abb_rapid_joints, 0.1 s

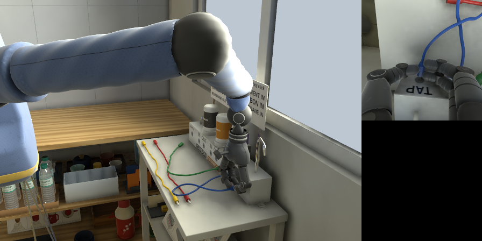R joints 110 51 -127 103 -67 8 56, 745 -401 48, 0 0 -100, 11 99 0, 7, tips 0 -17 159, 15 13 161, -15 13 160. Torso joints 576. Base. Camera 111 -1188 641, 45 83 -33, 88 -48 0
MoveAbsJ [110.1,50.6,-126.9,102.9,-66.7,7.7,56.2], vmax, fine, tool0;
g_MoveTo 7.2;
Set_thumb [0.0,-16.8,159.0];
Set_index [15.2,13.0,160.7];
Set_middle [-15.2,12.9,160.2];
Set_torso [576.5];
Set_base [0.0,0.0,0.0];

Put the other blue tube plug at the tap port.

MoveAbsJ [109.9,50.2,-126.9,101.9,-66.7,8.0,55.5], vmax, fine, tool0;
g_MoveTo 0.0;
Set_thumb [0.0,0.2,148.0];
Set_index [15.2,-1.0,152.7];
Set_middle [-15.2,-0.1,153.2];
Set_base [0.1,0.0,0.0];
